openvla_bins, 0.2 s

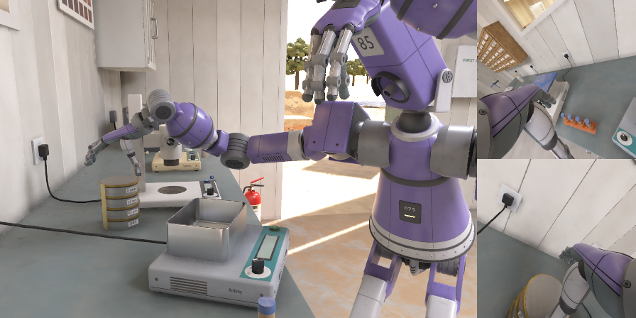R -345 27 989, -18 96 21, -98 -20 6, 96, tips 15 -24 116, 21 118 117, 4 119 118, -13 119 114. L 129 -94 508, -1 98 20, 59 -16 79, 96, tips 15 12 123, 21 -106 124, 4 -106 125, -13 -107 122. Camera 394, 1 -98 -20

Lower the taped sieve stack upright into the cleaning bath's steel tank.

128 128 128 128 128 128 255 128 128 128 128 128 128 128 128 128 128 128 128 128 128 128 128 128 128 255 128 128 128 128 128 128 128 128 128 128 128 128
